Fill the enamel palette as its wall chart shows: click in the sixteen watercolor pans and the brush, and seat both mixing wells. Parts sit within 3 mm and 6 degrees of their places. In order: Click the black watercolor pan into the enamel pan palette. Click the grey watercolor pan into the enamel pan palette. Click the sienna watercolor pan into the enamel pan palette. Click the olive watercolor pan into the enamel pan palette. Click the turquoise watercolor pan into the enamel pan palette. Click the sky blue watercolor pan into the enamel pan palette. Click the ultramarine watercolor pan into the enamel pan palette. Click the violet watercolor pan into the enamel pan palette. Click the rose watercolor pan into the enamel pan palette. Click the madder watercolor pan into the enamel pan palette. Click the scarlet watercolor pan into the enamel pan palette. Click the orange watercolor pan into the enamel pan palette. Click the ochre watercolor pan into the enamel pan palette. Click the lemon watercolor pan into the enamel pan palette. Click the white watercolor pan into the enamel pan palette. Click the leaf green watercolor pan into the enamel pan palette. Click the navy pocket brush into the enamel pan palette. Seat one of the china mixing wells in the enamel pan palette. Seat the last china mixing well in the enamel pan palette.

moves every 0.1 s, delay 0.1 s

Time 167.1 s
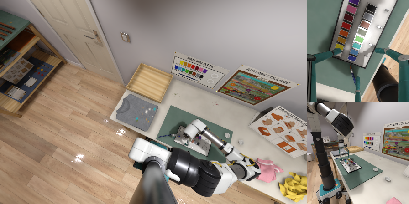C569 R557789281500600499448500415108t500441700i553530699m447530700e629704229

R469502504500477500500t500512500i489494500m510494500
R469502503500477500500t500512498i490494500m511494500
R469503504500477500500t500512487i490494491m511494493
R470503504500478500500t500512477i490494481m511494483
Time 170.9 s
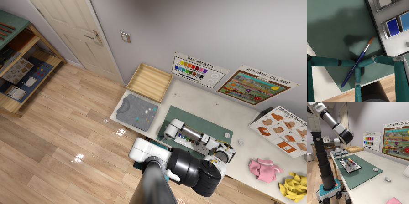C569 R530811285499600500518500402006t500486667i506504668m494504668e611721250

Rt500507496i493495495m507495495
hold
hold
R499495500
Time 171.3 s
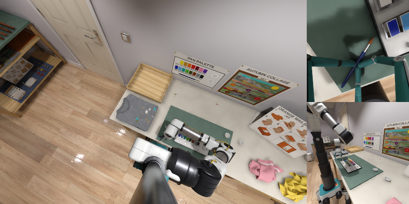C569 R530811285500600500518500402004t500487666i505503667m495504667e610721250

R499491500
R499486499
R501483498500501500500
R509478495500504499500
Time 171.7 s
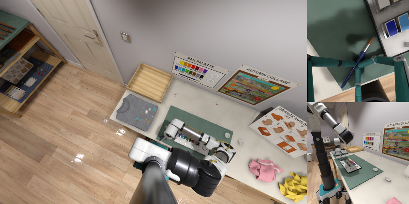C569 R530808285499600500518500402004t500487666i505503667m495504667e611720250

R519475490500508499500
R534478483500513500500
R547484477500518500500
R557491472500522500500
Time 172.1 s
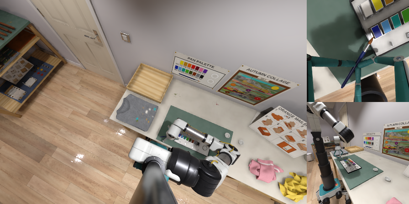C569 R536801282500600500510500401004t500487666i505503667m495504667e617717246

R561495470500524500500
R563499468500524499500
R562501469500524499500e532450445
R557502472500522499500
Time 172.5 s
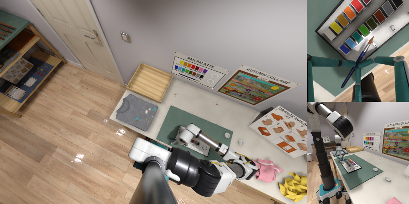C569 R558799272500600500481500402004t500487666i505503667m495504667e631700223

R550503476500519500500
R535506482500514500500
R522510489500509500500
R510512494
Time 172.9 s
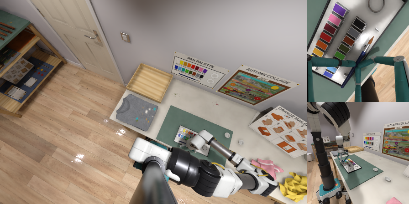C569 R573801265500600500462500408004t500487666i505503667m495504667e635690214

R503512498
R500507499
hold
hold
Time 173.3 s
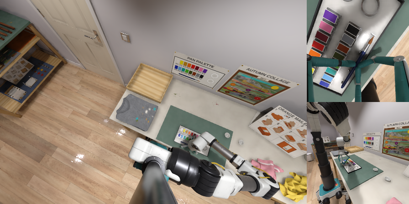C569 R576805264500600500458500409004t500487666i505503667m495504667e635690213

hold
R498502500500501499500
R498505500
R499506500
R499506499
